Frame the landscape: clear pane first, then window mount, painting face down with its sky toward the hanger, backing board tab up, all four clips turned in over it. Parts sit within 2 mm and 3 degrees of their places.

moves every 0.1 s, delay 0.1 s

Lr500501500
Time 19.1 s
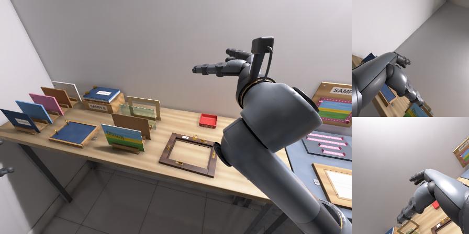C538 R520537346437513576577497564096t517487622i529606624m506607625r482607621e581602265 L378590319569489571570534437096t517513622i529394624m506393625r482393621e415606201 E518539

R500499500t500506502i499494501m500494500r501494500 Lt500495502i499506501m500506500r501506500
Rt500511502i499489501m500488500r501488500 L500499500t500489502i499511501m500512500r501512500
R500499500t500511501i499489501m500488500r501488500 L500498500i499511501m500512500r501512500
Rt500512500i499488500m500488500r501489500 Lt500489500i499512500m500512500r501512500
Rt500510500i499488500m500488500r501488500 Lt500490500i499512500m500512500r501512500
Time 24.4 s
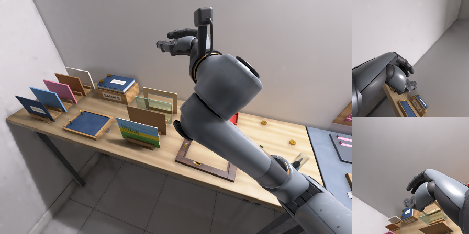C544 R486535349418513555556497583024t517526623i525567624m506567625r486567621e567600289 L357587283547489588585534459024t517473623i525433624m506433624r486433621e425604180 E502544

hold
hold
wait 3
L500500501
L502500507500502500500
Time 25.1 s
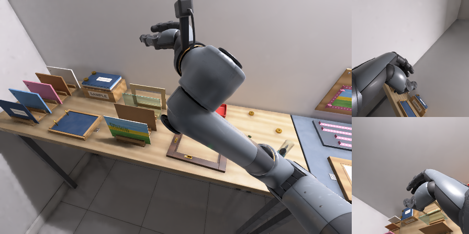C545 R482534349416513553553497585024t517526623i525567624m506567625r486567621e565599291 L355587279544489589586534462024t517473623i525433624m506433624r486433621e426604178 E500545

L505500516501504500500
L509499527501506500500
L514498538502509500500
L521498548502512500500
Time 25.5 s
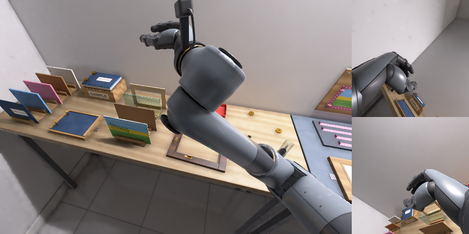C545 R482534349416513553553497585024t517526623i525567624m506567625r486567621e565599291 L359587288551487585583535456024t517473623i525433624m506433624r486433621e420606183 E500545

L530497558502515500500
L541495566502518500500
L553493569502521500500
L564492568501524500500
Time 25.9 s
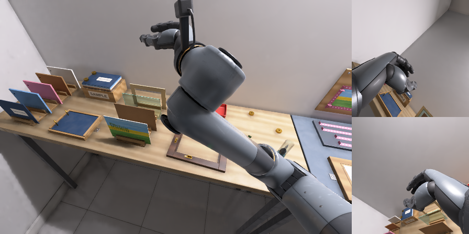C545 R482534349416513553553497585024t517526623i525567624m506567625r486567621e565599291 L375585314571484569569537438024t517473623i525433624m506433624r486433621e406609198 E500545

L574491564500526500500
L582491557499527502500
L587492548497527504500
L587494538496526507500
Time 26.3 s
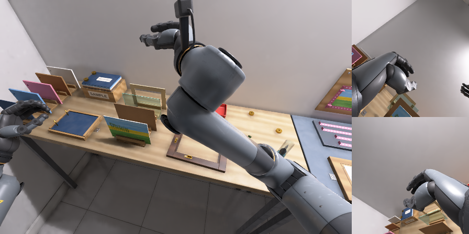C545 R482534349416513553553497585024t517526623i525567624m506567625r486567621e565599291 L409581340592485536539538416024t517473623i525433624m506433624r486433621e392608221 E500545

L582497529495525510500
L574502521494523513500e476471552
L564508515494520516500e478465548
L550512510493516518500e481462543
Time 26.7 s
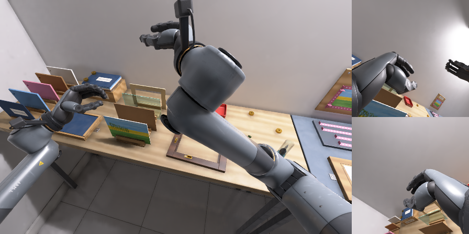C545 R482535349416513553553497585024t517526623i525567624m506567625r486567621e565600291 L444582351600502500499534406024t517473623i525433624m506433624r486433621e382597245 E500545

L536515508493512519500e484459537
L522517507494509519500e486456531
L508516507494506519500e489456525
L496515508494503519500e491459518
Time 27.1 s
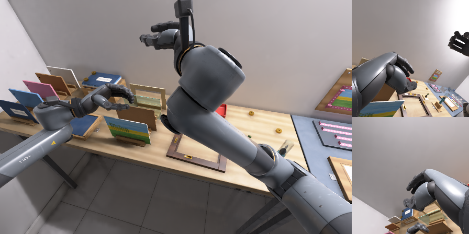C545 R482535349416513553553497585024t517526623i525567624m506567625r486567621e565599291 L457589354594528481474521406024t517473623i525433624m506433624r486433621e376579259 E500545

L487512508495500518500e493461514
L481509508496499516500e494464507
L478506508497497513500e496469505
L477504507498496511500e496473500
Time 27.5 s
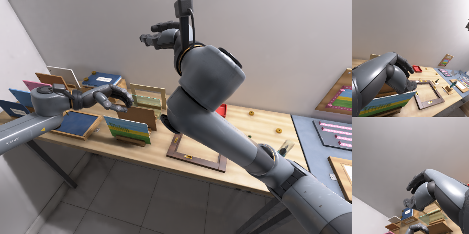C545 R482534349416513553553497585024t517526623i525567624m506567625r486567621e565599291 L451595357584549477471507405024t517473623i525433624m506433624r486433621e374564263 E500545

L478502505498497509500e498477501
Re500499499 L481500504498497507500e498482499
L486500503499497506500e498487500
L492501501e499494499
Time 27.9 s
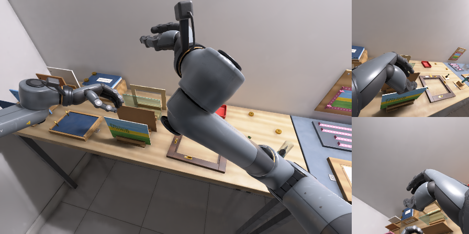C545 R482535349416513553553497585024t517526623i525567624m506567625r486567621e565600291 L441597360579559480475500403024t517473623i525433624m506433624r486433621e373556262 E500545

hold
hold
hold
hold
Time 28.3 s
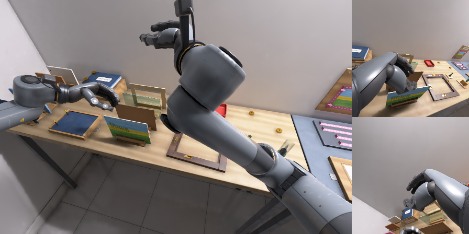C545 R482534349416513553553497585024t517526623i525567624m506567625r486567621e565599291 L440596360578560481476500403024t517473623i525433624m506433624r486433621e373554262 E500545

R500501500
R496504505499499498500
R489512513498498495500
R481522522497496492500
R475533531496494488500 L500500501
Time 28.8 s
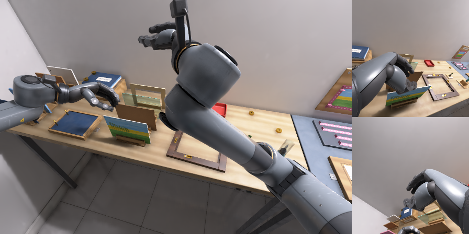C545 R479538353416519551551496586024t517526623i525567624m506567625r486567621e564598292 L440596360578560481476500403024t517473623i525433624m506433624r486433621e373555262 E500545

R472543537495492486500
R472551541493491485500
R475557542492491486500
R480559542493491487500
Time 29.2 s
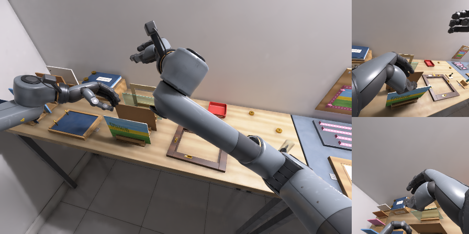C545 R467559369417540538539494592024t517526623i525567624m506567625r486567621e561595295 L440596360578560481476500403024t517473623i525433624m506433624r486433621e373555262 E500545

R486559540494492488500
R493555536494493489500
R498549531495495491500
R502540526496496494500
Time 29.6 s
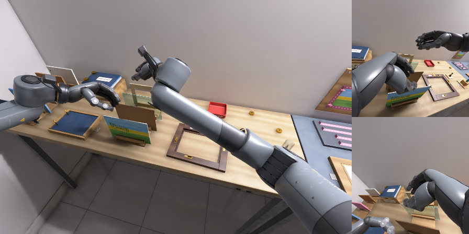C545 R462584386422557524528498596024t517526623i525567624m506567625r486567621e558592297 L440596360578560481476500403024t517473623i525433624m506433624r486433621e373555262 E500545

R504530519497497496500
R504519512498499497500
R502509506
hold
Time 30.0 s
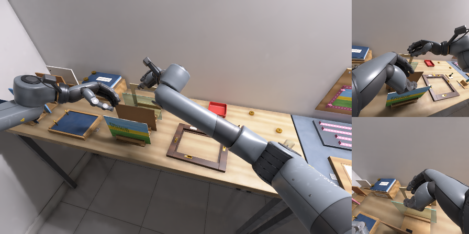C545 R463596393424563519524500597024t517526623i525567624m506567625r486567621e556591298 L440596360578560481476500403024t517473623i525433624m506433624r486433621e373555262 E500545

R500500499
hold
hold
Re495504497
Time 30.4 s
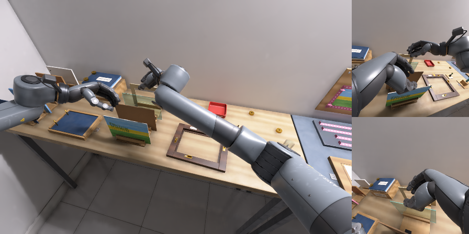C545 R463596393424563519524500597024t517526623i525567624m506567625r486567621e556591298 L440596360578560481476500403024t517473623i525433624m506433624r486433621e373555262 E500545

Re486512492
R500500500e479518488
Re476518487
R500499500e474515486
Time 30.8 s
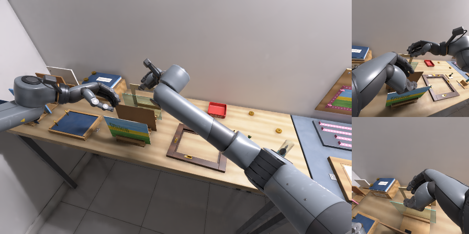C545 R463596393424563519524500597024t517526623i525567624m506567625r486567621e548598294 L440596360578560481476500403024t517473623i525433624m506433624r486433621e373555262 E500545

R500499500e477511488
Re488506493
hold
hold
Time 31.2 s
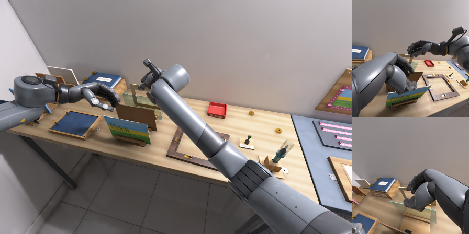C545 R463596393424563519524500597024t517526623i525567624m506567625r486567621e542601291 L440596360578560481476500403024t517473623i525433624m506433624r486433621e373555262 E500545

hold
R500500500
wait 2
R502511498500500501500e507504497
R503522497501500502500e514507496
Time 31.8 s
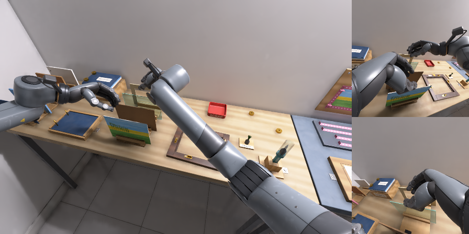C545 R463598393424562519524500597024t517526623i525567624m506567625r486567621e544601290 L440596360578560481476500403024t517473623i525433624m506433624r486433621e373555262 E500545

R502526498e515506497
R498525499500501501500t500502500i500498500m500497500r500497500e511502499
R494523500t500504500i500496500m500495500r500494500e506498501
R492519501t500504500i500496500m500495500e503496503
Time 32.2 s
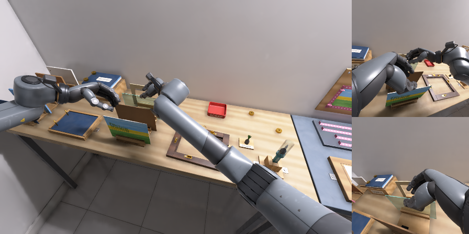C545 R462609392423561520525500597020t517528623i525565625m506564625r486565621e548602290 L440596360578560481476500403024t517473623i525433624m506433624r486433621e373555262 E500545

R492515502t500504500i500495500m500495500r501494500e501496504
R494511502t500504500i500495500m500495500r501494500e500497503
R497505501t500504500i500495500m500495500r501494500
Rt500504500i500495500m500495500r501494500
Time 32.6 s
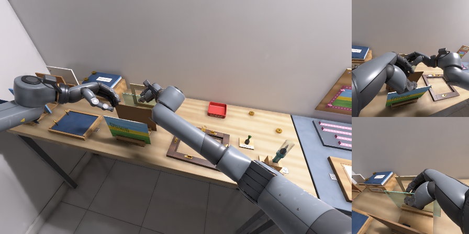C545 R460614393423561520525500597010t517533623i525559625m506558625r486557621e548601291 L440596360578560481476500403024t517473623i525433624m506433624r486433621e373555262 E500545

Rt500504500i500495500m500495500r501494500
Rt500504500i500495500m500495500
Rt500504500i500495500m500496500
Rt500501500i500498500m500499500r500498499
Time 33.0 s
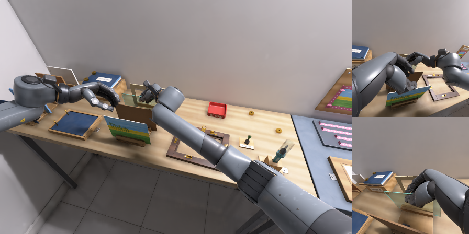C545 R460614393423561520525500597001t517536624i524554625m506553625r487553622e548601291 L440596360578560481476500403024t517473623i525433624m506433624r486433621e373555262 E500545

Rt501513496i500494497m500497498r500496498
Rt502524490i499489494m500494496r500495498
Rt504529486i499486493m500492495r500494497
R500491500m500492495e505495504
R501479500t504528487i499485494m500490496e507491508
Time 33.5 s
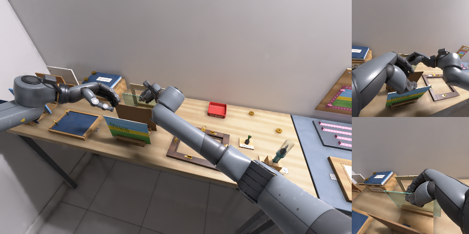C545 R460614393423561520525500597000t517539623i524552624m506553624r487553622e549600292 L440596360578560481476500403024t517473623i525433624m506433624r486433621e373555262 E500545

R508475497501500500500t504527487i499485493e512495504
R520477493503500499500e520501498 L500499499
R535484490505501498500i499484492r500497499e531508490
R547491487507501498500e540513483
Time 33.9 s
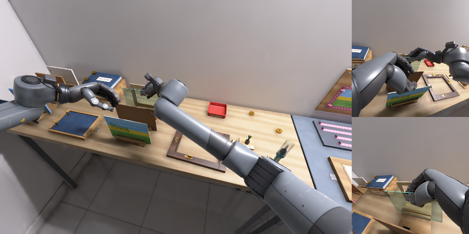C545 R466604391424561522525496597000t517539623i524552624m506551624r487550620e558601291 L440596360578560480476500403024t517473623i525433624m506433624r486433621e373555262 E500545

R552495486508501498500e544514478
R553496485509500498500e544511475
R551498481510500497500e541511469
R548500476511501496500e538512463
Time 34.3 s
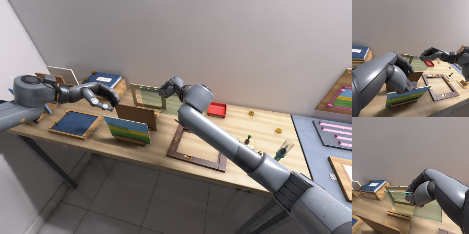C545 R488602385427560531527483595000t517539623i524552624m506551625r487550621e576606280 L440596360578560480476500403024t517473623i525433624m506433624r486433621e373555262 E500545

R543504470514502496500e532516454
R538509464516502496500e524520445
R532512460517501495500e511524437
R526514458518501494500e497526431
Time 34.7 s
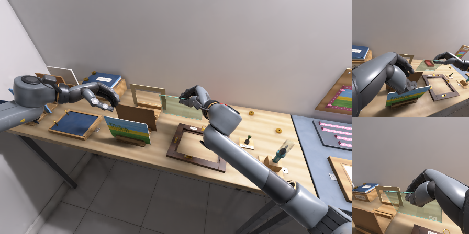C545 R507604372432557546527461588000t517539623i524552624m506551625r487550621e587614257 L440596360578560480476500403024t517473623i525433624m506433624r486433621e373555262 E500545

R521516457518502494500e482526426
R519517458518502495500e466523423
R516515464516502496500
R514514470513501496500
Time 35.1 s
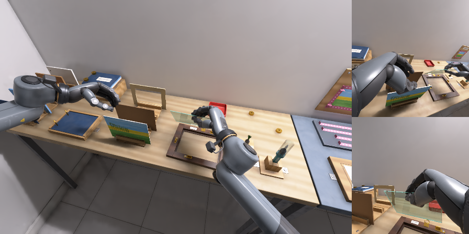C545 R516610354438548562525437574000t517539623i524552624m506551624r487550621e574624225 L440596360578560480476500403024t517473623i525433624m506433624r486433621e373555262 E500545

R511511478510501497500
R507508485507501498500
R504505492
R502502498501500500500
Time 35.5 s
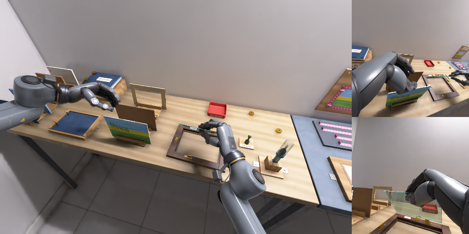C545 R521614345441542569523427564000t517539623i524552624m506551624r487550621e560624212 L440596360578560481476500403024t517473623i525433624m506433624r486433621e373555262 E500545

R500500500
hold
hold
hold
hold
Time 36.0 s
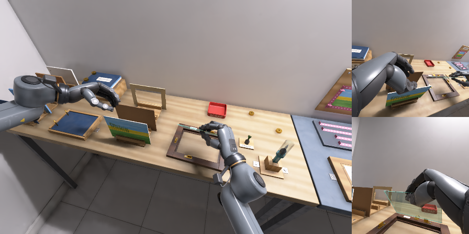C545 R521614345441542569523427564000t517539623i524552624m506551624r487550621e560624212 L440596360578560481476500403024t517473623i525433624m506433624r486433621e373555262 E500545

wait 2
R499505500503498497500
R499509499506497494500
R499511499507497493500
R499511499506497494500
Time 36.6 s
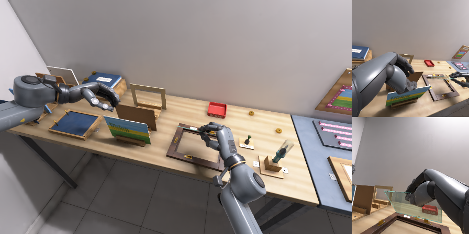C545 R520617345442541570517422560000t517539623i524552624m506551624r487550621e556625212 L440596360578560481476500403024t517473623i525433624m506433624r486433621e373555262 E500545

R499512500503498496500
R500511500501499499500t505527487i499483492m500491495r500499500
R499507501
R498504501
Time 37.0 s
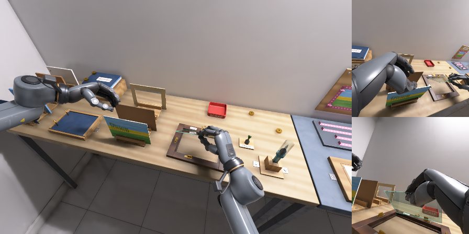C545 R520622345441541570512419557000t517539623i524552624m506551624r487551621e554625212 L440596360578560481476500403024t517473623i525433624m506433624r486433621e373555262 E500545

R496501502
R496500502
R500502501501500502500
R503505499502500504500
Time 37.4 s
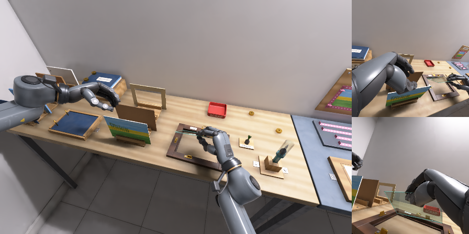C545 R519622346441540570512419557000t518539623i524552624m506551624r487550621e552625213 L440596360578560481476500403024t517473623i525433624m506433624r486433621e373555262 E500545

R505506499502500506500
R506506500502500506500
R504505502501500504500
R502502503e504501503
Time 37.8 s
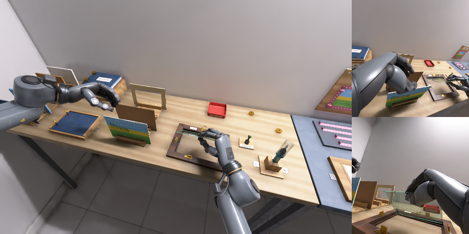C545 R521625346438533571519418555000t518539623i524552624m506551624r487550621e548625213 L440596360578560481476500403024t517473623i525433624m506433624r486433621e373555262 E500545

R502502502e506501502
R501502501t503521491i499487494m500493496
Rt501507498i500495499m500498499
R501501500t500499500i500501500m500501500r500501500
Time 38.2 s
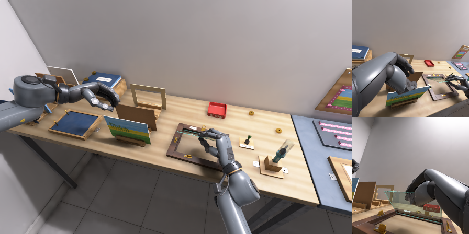C545 R521625346438533571519418555000t518539623i524553624m506551624r487550621e550625213 L440596360578560481476500403024t517473623i525433624m506433624r486433621e373555262 E500545

Rt500499500i500501500m500501500r500502500
R501500500t500499500i500502500m500502500r500503500
Rt500498500i500502500m500502500r500503500
R500500499499500499500t499495500i501507500m500507500r499507500
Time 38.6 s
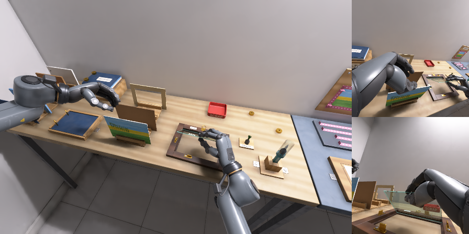C545 R521625346438533571519419555001t518537623i524555625m506553625r487553621e550625213 L440596360578560481476500403024t517473623i525433624m506433624r486433621e373555262 E500545

R498502495497500495500t499489500i501510500m500511500r499512500
R496503491495500490500t499492500m500510500
R494505489493500487500
R493508488492500485500
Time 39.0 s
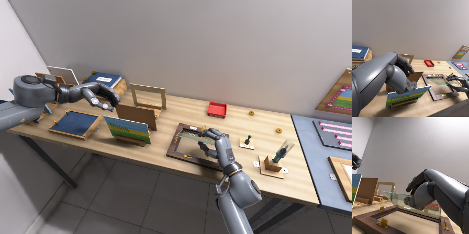C545 R520627344442544569511420559020t517528623i525564625m506564625r486564621e556624210 L440596360578560481476500403024t517473623i525433624m506433624r486433621e373555262 E500545

R494510489492500484500
R494511491492500485500
R495512494492500486500
R496512496493500487500
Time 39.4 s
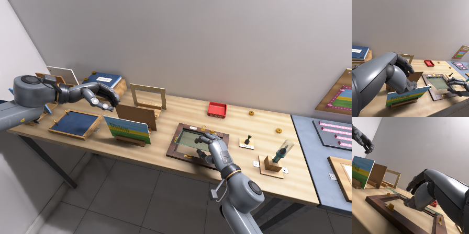C545 R518632339455564563494428569022t517527623i525565625m506565625r486565621e575621212 L440596360578560481476500403024t517473623i525433624m506433624r486433621e373555262 E500545

R497510495495500491500
R497506493497500495500t500498500i500502500m500502500r500502500
R497497492
R497490492t500499500e514493503
